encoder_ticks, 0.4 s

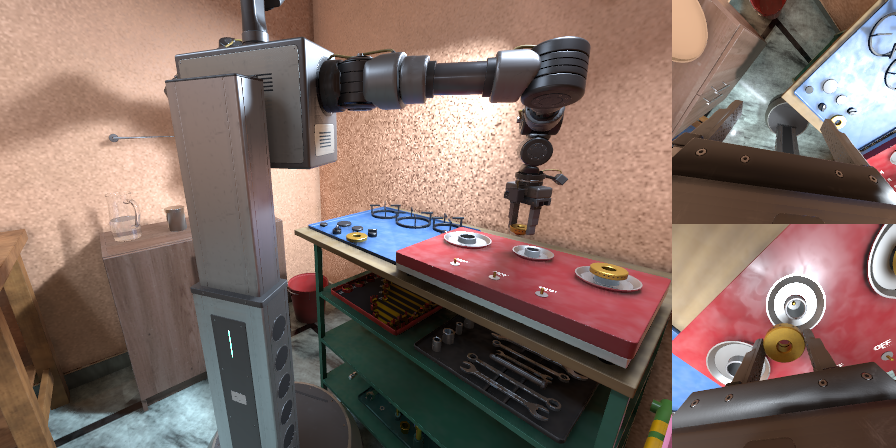R joints 89 96 -108 96 -71 -1 -36, 280 -668 155, 0 0 -100, -81 -58 0, 53. L joints 121 17 -118 83 -75 31 153, 584 187 392, 0 0 -100, 0 -100 0, 110. Torso joints 882. Base. Camera -677 -492 436, 89 36 -30, 37 -93 -2
3057,3138,820,3135,1241,2031,1638,53,3419,2240,701,2997,1196,2401,3793,110,882,0,0,2048

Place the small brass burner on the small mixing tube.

3027,3122,786,3035,1306,2065,1559,44,3420,2240,701,2997,1195,2402,3793,110,881,0,0,2048
